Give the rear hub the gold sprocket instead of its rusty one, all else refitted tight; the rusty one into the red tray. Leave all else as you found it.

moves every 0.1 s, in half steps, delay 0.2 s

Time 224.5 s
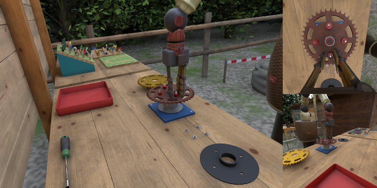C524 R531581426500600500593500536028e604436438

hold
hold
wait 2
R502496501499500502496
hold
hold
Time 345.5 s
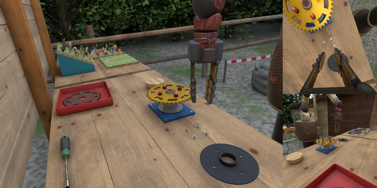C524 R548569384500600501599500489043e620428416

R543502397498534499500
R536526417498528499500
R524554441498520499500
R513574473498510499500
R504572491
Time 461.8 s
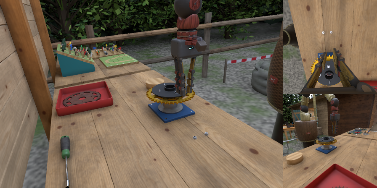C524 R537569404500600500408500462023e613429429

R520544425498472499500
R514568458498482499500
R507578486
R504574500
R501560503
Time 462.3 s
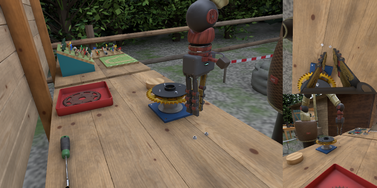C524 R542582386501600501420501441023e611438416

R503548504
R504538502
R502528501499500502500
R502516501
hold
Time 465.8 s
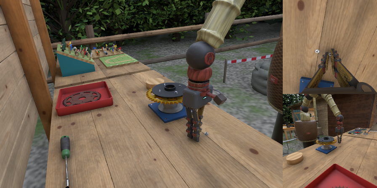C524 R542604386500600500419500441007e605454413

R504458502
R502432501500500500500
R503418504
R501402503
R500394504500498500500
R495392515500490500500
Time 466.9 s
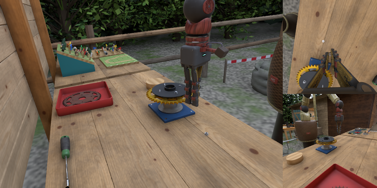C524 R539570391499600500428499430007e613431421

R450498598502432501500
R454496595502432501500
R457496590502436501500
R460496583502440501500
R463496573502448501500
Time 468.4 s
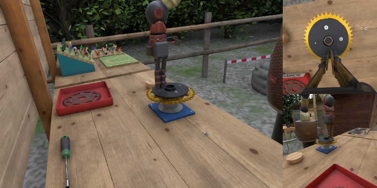C524 R515574434500600499526499404007e600441443

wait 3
R504498500
R504502500
R503506499
R502506501
R502506501
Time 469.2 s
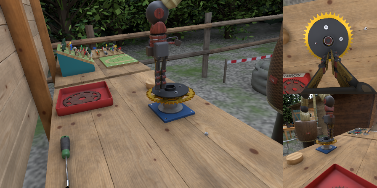C524 R516575434500600499526499403007e600442443

R503506504
R504508502
hold
hold
R504498502500550500500
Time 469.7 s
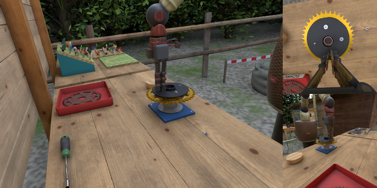C524 R515577434500600499526500403007e599443443

R504496502500598500500
R504496502500626500500
R504496502499628502500
R504496502499630502500
R504496502497630501500
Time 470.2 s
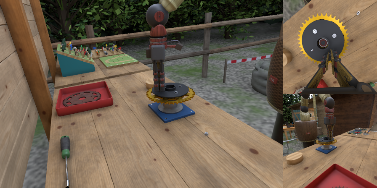C524 R516577434500600500463500407007e599443443

R504496500497630501500
R503496499497628501500
R503496499499628502500
R502496501499628502500
R502496501497630501500
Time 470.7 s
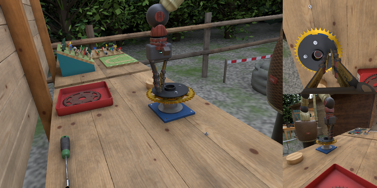C524 R516577434500600500402500481007e600442443

R502496501497630501500
R502496501497630501500
R502496501500622500512
R502496501500580500500
R501496503500534500500
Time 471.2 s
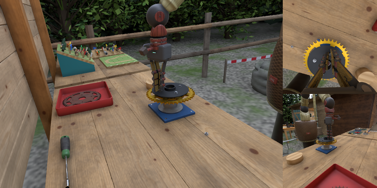C524 R516577433500600500449500586007e599442443

hold
hold
hold
hold
hold
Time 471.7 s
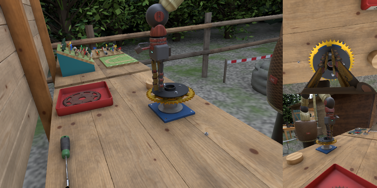C524 R515577433500600500472500596018e599443443

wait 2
R504496502500492500500
R504496502500450500500
R503496504500404500500
R503496504500378500500
R503496504500372500500
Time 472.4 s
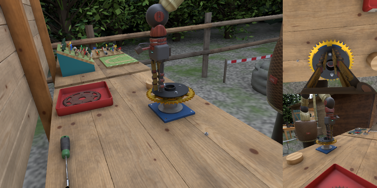C524 R516577433500600500452500588019e599443443

R504496502500370500500
R502496501502370501500
R502496501502372501500
R504496502500372500500
R504496502501372498500
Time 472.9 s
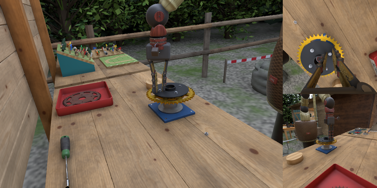C524 R515577434500600500400500496019e599442442

R503496504500370500500
R502496501500370500500
R503496504500372500487
R504496502502372501500
R504498502502380501481
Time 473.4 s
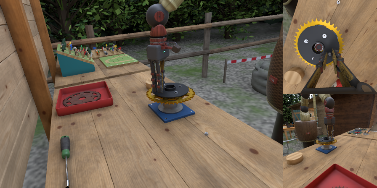C524 R515577434500600499459500409019e599442443

R504496502500420500500
R502496501500466500500
R502496501
R503498499500500500500
hold
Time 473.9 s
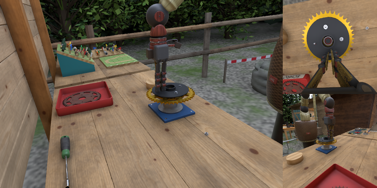C524 R515577434500600500526500404008e599442443

hold
hold
R504496502500550500500
R504498502497600501500
R504498502497628501500
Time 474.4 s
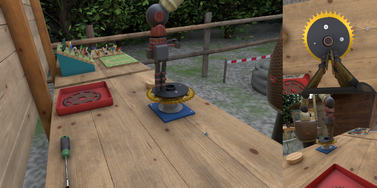C524 R515577434500600500517500401007e599443442

R504498500497630501500
R504498500500630500500
R504496500497628501500
R504496500497628501500
R503498499497630501500
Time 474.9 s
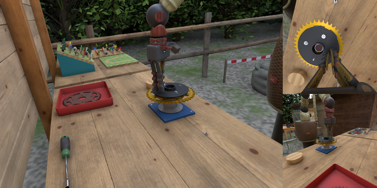C524 R516577434500600500419500441007e599442442

R503498499500630500500
R503498499499630502500
R503496499499628502500
R502496501497628501500
R502496501497628501500
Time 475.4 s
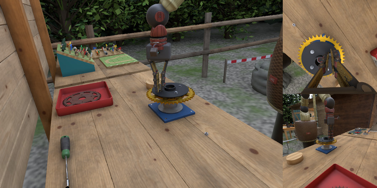C524 R516577433500600500411500546007e599442442

R502496501497622501512
R502496501500580500500
R502496501500534500500
hold
hold
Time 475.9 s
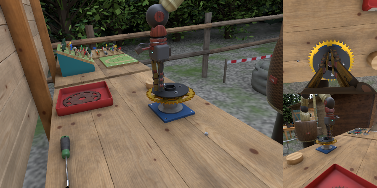C524 R516577433500600500471500596008e599443442

R503496504
hold
R503496504
R504496502500492500500
R504496502500450500500
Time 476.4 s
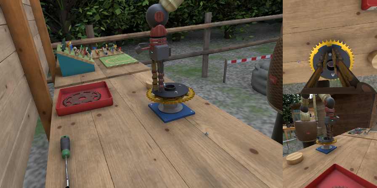C524 R516577433500600500471500596019e599442442

R503496504500404500500
R503496504500378500500
R503498504500372500500
R502498501500372500500
R502496501500372500500
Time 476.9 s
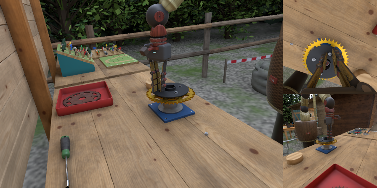C524 R516577434500600500413500550019e599442443

R502494501502372501500
R504496502502370501500
R504496502500370500500
R503498504501370498500
R503496504500372500500
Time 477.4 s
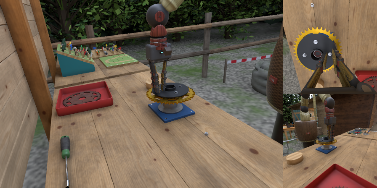C524 R516577433500600500417500444019e599442442

R504498502500372500488
R502496501500372500500
R504496502502378501481
R504496502502420501500
R504496502500466500500
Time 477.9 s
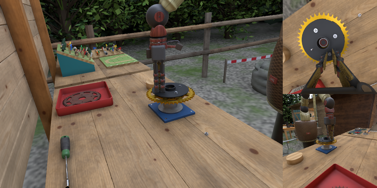C524 R516577433500600500511500401018e599442443

hold
hold
hold
hold
R503496499
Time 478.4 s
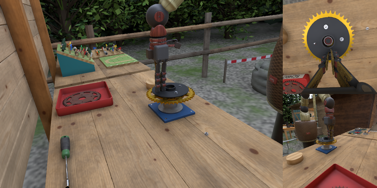C524 R515577434500600500526500404007e599442443

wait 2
R504496500500550500500
R504496502499600502500
R504496502497628501500
R504496500497630501500
R504496500497630501500
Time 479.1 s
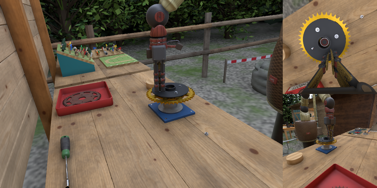C524 R516577434500600500474500404007e599442443

R504496500497630501500
R504496500497630501500
R503496499498628499500
R503496499500628500500
R503496499499630502500
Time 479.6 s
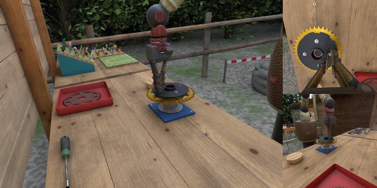C524 R516577434500600500402500481007e599442443

R503496499499630502500
R502496501497628501500
R502496501497628501500
R502496501499622502512
R502496501500580500500
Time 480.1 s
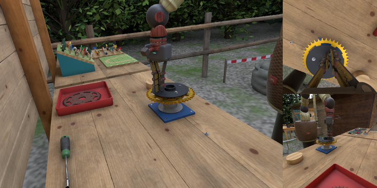C524 R516577433500600500431500572007e599442442

R504496502500534500500
R503496504
hold
hold
hold
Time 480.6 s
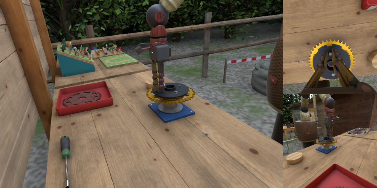C524 R516577433500600500472500596019e599442442

hold
R502496501500492500500
R504496502500450500500
R504496502500404500500
R503496504500378500500
R501496503500372500500
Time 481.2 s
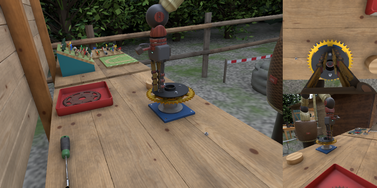C524 R516577433500600500443500582019e599442442

R501496503500370500500
R504496502500370500500
R504496502500372500500
R504496502500372500500
R502496501502372501500
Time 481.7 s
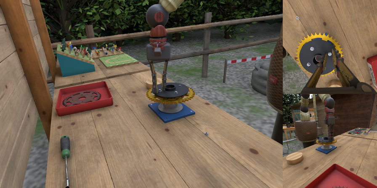C524 R516577434500600500401500486019e599442443

R504496502502370501500
R504496502500370500500
R503496504501370498488
R501498503501372498500
R502498501502380501481
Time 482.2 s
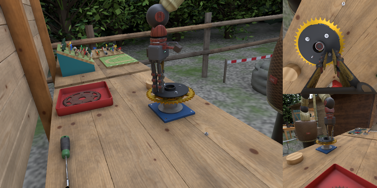C524 R516577434500600500469500405019e599442443

R502496501500420500500
R504494502
R504494502500494500500
hold
hold
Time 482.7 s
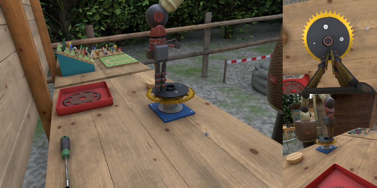C524 R515577434500600500526500404008e599443443

hold
hold
R504496502499550502500
R504496502497600501500
R504496502497628501500
R504496502498630499500
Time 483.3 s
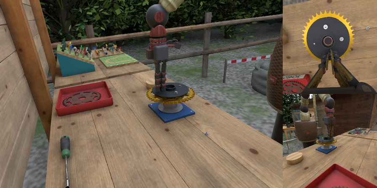C524 R516577434500600500507500400007e599442443

R504496500497630501500
R504496500497630501500
R504496500499628502500
R504496500500628500500
R503496499497628501500
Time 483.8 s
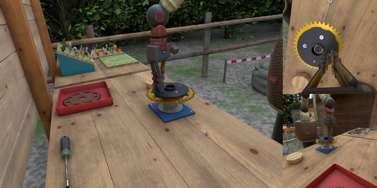C524 R516577434500600500413500450007e599442443

R503496499497630501500
R502496501497630501500
R502496501500630500500
R502496501499628502500
R502496501499620502512
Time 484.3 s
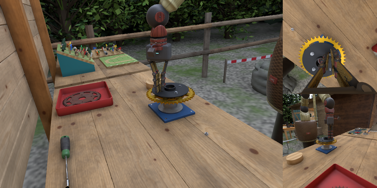C524 R516577433500600500417500556007e599442442

R502496501499580502500
R503496504500534500500
hold
hold
hold
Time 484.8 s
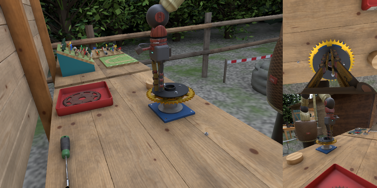C524 R516577433500600500471500596008e599442442

hold
R502496501
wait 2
R504496502500492500500
R503496504500452500500
R503496504500406500500
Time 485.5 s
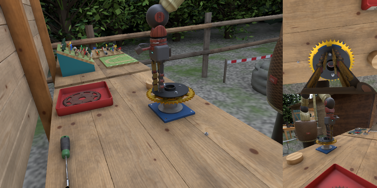C524 R516577433500600500471500596019e599442442

R503496504500378500500
R504496502500372500500
R502496501500370500500
R502496501500370500500
R502496501500370500500
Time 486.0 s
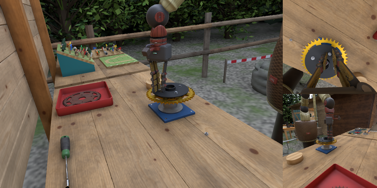C524 R516577434500600500408500540019e599442443

R503496504501372498500
R503496504502372501500
R504496502502372501500
R504496502500370500500
R504496502501370498488
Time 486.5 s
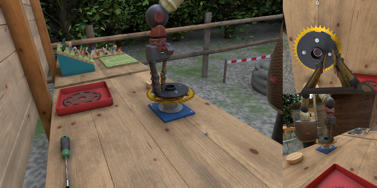C524 R515577434500600500423500436019e599442443

R501498503500372500500
R502496501502380501481
R504496502500420500500
R504494502500466500500
hold
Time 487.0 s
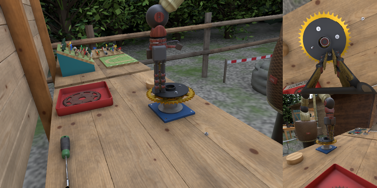C524 R516577434500600500520500402018e599442443

hold
hold
hold
R503496499500500500500
hold
